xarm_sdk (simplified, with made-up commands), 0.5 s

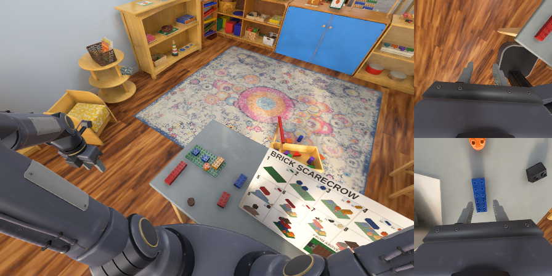R 236 -630 60, 0 0 -100, -8 -100 0, 45. L 278 486 187, 0 0 -100, 1 -100 0, 45. Base. Camera 46 14 767, 61 13 -78, 20 -98 0
right.set_servo_cartesian([236.2, -629.6, 59.8, 180.0, 0.2, -4.8])
right.set_gripper_position(350)
left.set_servo_cartesian([278.3, 485.9, 187.2, 179.8, 0.0, 0.8])
left.set_gripper_position(344)
base.move(0.0, 0.0, 0.0)

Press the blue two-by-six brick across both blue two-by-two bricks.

right.set_servo_cartesian([235.6, -629.6, 60.1, 180.0, 0.1, -4.9])
left.set_servo_cartesian([278.2, 486.0, 187.2, 179.8, 0.0, 0.8])
base.move(0.5, -0.3, 0.5)
